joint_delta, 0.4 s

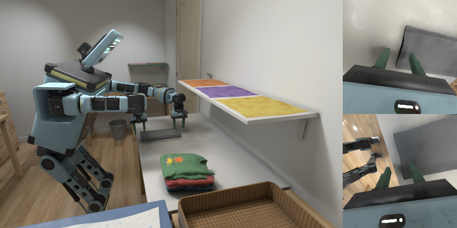R joints 112 -3 -104 99 -97 77 2, 360 91 53, 4 1 -100, 98 20 4, 50. L joints 103 17 -85 57 80 -86 -39, 632 148 54, 0 0 -100, -98 -19 0, 53. Torso joints 423. Base. Camera 539 -1139 598, 3 95 -33, 100 -4 -1

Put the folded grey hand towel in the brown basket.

R505505506508506504500500 L504501502508499497506500 B500500500
